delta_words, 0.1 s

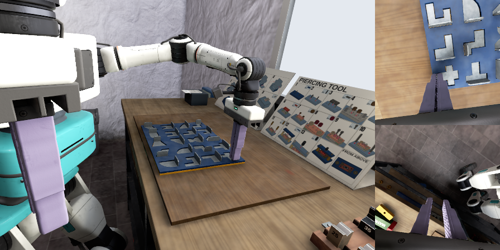R -133 169 171, 0 100 0, -71 0 71, 24. L 171 309 568, 0 100 0, -34 0 94, 1. Base. Camera 350, 3 36 93, 100 -8 0

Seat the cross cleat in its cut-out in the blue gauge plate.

R right 0 L down 1 open 23 B500500500
